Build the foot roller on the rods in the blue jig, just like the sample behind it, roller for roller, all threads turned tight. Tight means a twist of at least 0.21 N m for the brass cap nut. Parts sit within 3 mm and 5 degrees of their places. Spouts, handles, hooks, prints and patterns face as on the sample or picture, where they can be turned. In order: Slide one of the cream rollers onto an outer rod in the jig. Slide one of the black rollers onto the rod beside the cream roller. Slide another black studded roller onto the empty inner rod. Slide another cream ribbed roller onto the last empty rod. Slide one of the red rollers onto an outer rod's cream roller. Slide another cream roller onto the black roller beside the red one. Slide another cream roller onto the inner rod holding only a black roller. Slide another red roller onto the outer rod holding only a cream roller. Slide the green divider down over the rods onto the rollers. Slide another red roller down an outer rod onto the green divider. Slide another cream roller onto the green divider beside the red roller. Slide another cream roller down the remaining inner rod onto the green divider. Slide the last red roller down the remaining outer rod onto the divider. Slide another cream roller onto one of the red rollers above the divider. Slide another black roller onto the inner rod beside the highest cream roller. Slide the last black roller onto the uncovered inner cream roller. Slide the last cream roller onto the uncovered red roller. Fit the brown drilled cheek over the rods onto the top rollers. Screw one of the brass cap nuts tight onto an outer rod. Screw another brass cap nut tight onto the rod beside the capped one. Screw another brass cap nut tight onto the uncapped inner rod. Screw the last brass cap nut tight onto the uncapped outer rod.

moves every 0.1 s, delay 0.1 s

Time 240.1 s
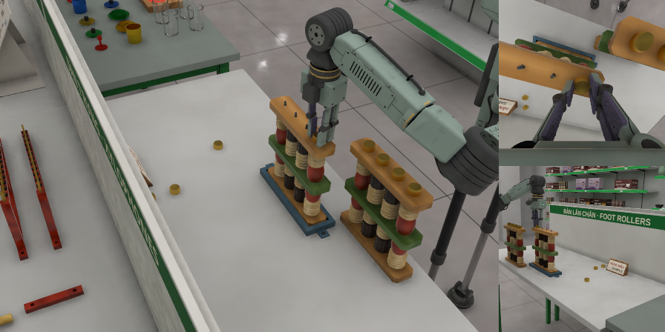C540 R536687501500600500550500413026e597659443

R501500499500556500500e501499499
R500500499500557500500e499503499
R500500499500556500500e501499499
R500500499500556500500e501500499
R501500499500555500500e503498499
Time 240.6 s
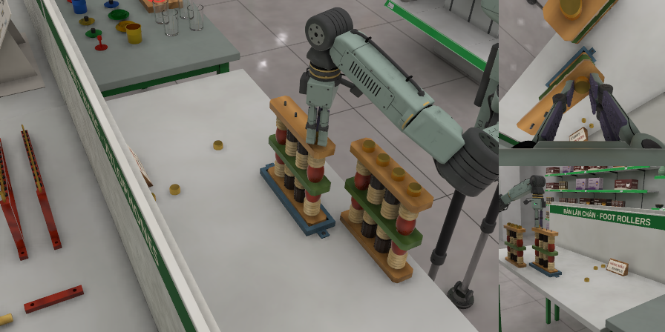C540 R536687501500600500459500409026e597660443

R500500498500555500500e501501499
R500500498500555500500e501500499
R500500498500556500500e502498499
R500500499500556500500e501499499
R500500499500555500500e501500500
